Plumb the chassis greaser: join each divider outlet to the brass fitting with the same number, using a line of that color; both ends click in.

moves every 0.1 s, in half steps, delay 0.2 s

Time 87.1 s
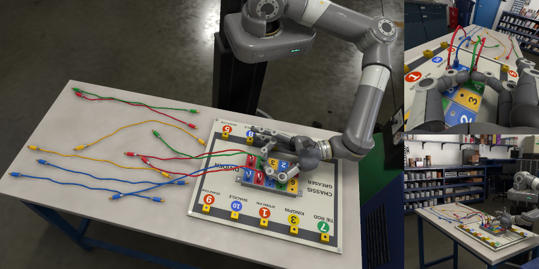C557 R545715366404528495490486599002t500484657i530609669m500509659r470608669e643667458

R526486501t500491503m500507501r500508493e501504514
R526460499t500495501m500501500e504496516
R516442500t500499500
R496430496t500501500
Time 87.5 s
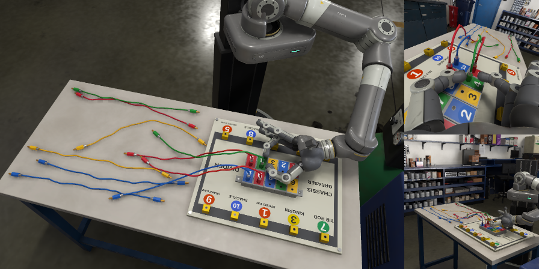C557 R549712366404529495490485598025t500475658i530623658m500523660r470623658e643666461

R473424491t500502500m500499500
R444430484500502498500
R421440478499504492500
R401454472500508482500
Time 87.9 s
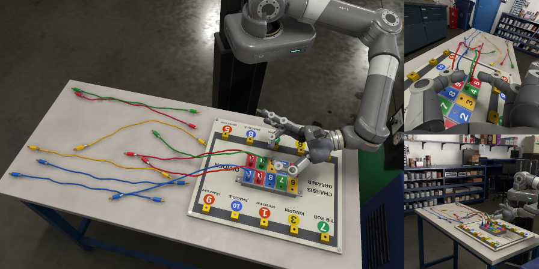C557 R544695364405530496491485598023t500476658i530624658m500522660r470624657e645658458

R388468469499512470500
R391478471498514458500e452404378
R395484472497516452500e433410376
R403490474497516450500e418410380
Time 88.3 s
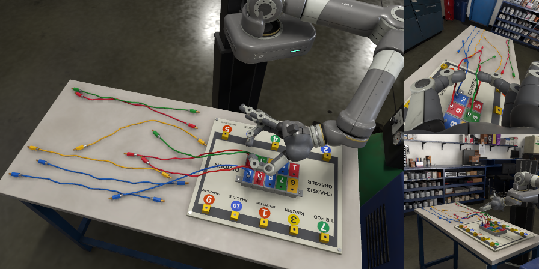C557 R524688359411546503496486599022t500476658i530624658m500522660r470624657e638640435

R409496475495516452500e403400391
R413496477493514452500e386392403
R417500478491512455500e375398418
R422504480492512459500
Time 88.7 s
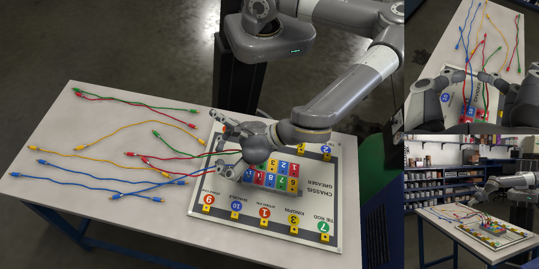C557 R504687353435575512504488599022t500476658i530624658m500522660r470624657e616619410

R426506481492512459500
R428510483492512461500
R430520485490512463500
R432528483490510463500
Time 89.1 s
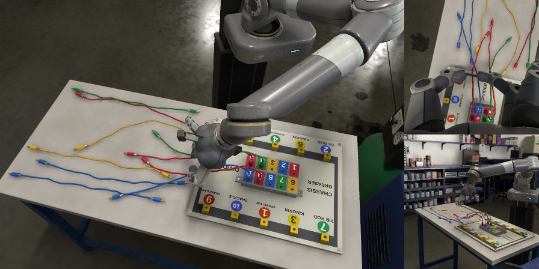C557 R487688349463592512511491599022t500476658i530624658m500522660r470624657e586603396

R432540483490510463500
R428560483491512467500
R432580485491510475500
R448588487494506484500
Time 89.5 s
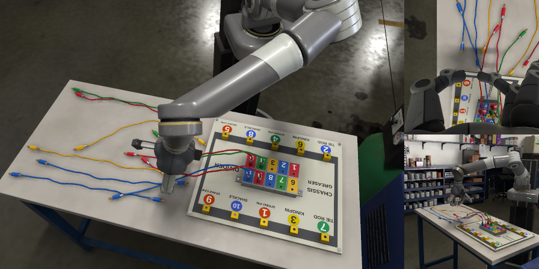C557 R472695345491599508518493598022t500476658i530624658m500522660r470624657e555603389

R465584491
R481574494
R490560497
R496542500
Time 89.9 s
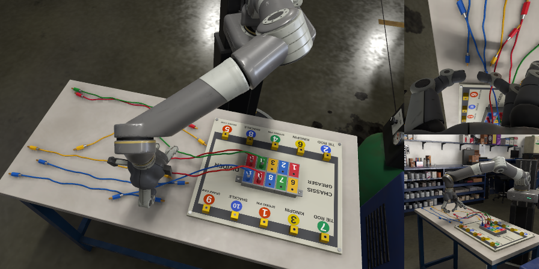C557 R461715342502600506521494598022t500476658i530624658m500522660r470624657e541615385

R498522500
R500510500
R500504500
hold
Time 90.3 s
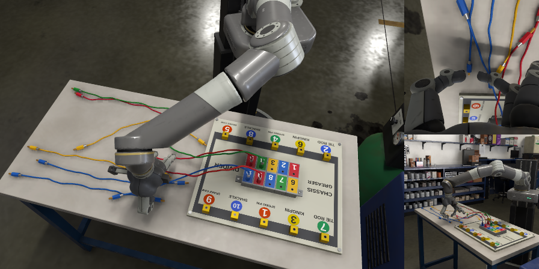C557 R460721342501600506521494598022t500476658i530624658m500522660r470624657e540618384

hold
R502500500
hold
hold
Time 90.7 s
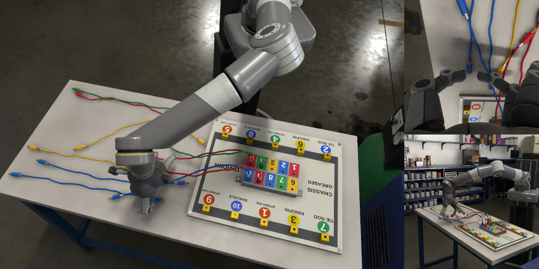C557 R460721342501600506521494598022t500476658i530624658m500522660r470624657e540618384

hold
R500512500
R502526500498502500500
R502538498
R504542498500502500500
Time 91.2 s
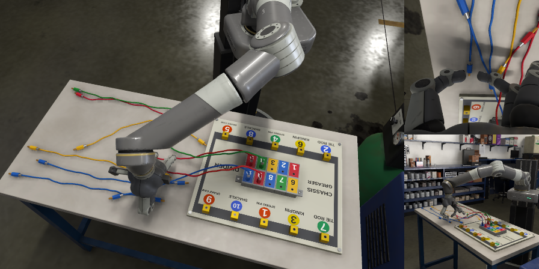C557 R460724342501600505521495598022t500476658i530624658m500522660r470624657e540619383

R502532500500502500500
R500518500
R500508500
hold
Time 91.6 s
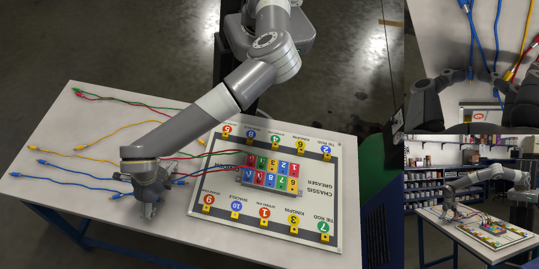C557 R460730341501600505523495597022t500476658i530624658m500522660r470624657e539623383

hold
Rt500504500m500496500
Rm500495500
Rt500504500
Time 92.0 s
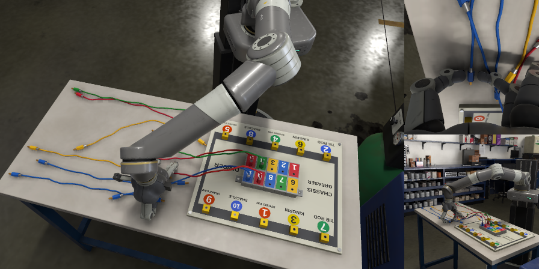C557 R461731341501600505523495597019t500478658i530624658m500520660r470624657e539624382

Rt500504500m500495500
Rm500495500
Rt500504500m500495500
Rt500504500m500495500
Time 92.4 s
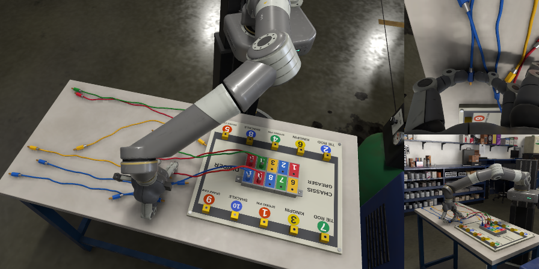C557 R461731341501600505523495597009t500481658i530624658m500514660r470624657e539624382

Rt500500499m500499500
Rt500502498i500499500m500495498r500499501
Rt500503498i500497502m500494497r500497503
Ri500496503r500496504
R500494500i500498501r500495504
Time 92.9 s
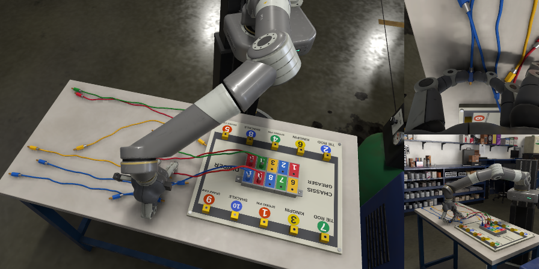C557 R460731341501600505523495597006t500483658i530622660m500512660r470624657e539624382

R500488500t500503499i500501499r500493505
R500478500t500504498i500501499m500494497r500492506
R500472502i500501499m500493497r500494505
R500472500t500505498i500500499m500492496r500494504
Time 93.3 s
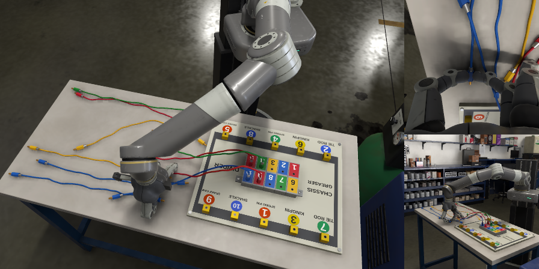C557 R460729341501600505522495597005t500483658i530613666m500512660r470617662e540622383

R500476500t500505497i500500499m500491495r500492505
R500488500t500506497i500501500m500490495r500492505
Ri500501499r500492505
R500500500i500501499r500492504
